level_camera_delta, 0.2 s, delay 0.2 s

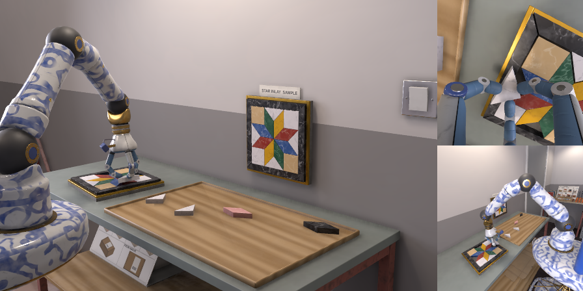R -317 442 1524, 8 99 -11, -53 14 84, 27, tips 0 -23 132, 18 10 133, -18 10 133. Base. Camera 491, -1 22 98, 100 2 0

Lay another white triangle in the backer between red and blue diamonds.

R488502513500490500485t500506497i492493495m508494495 B500500500
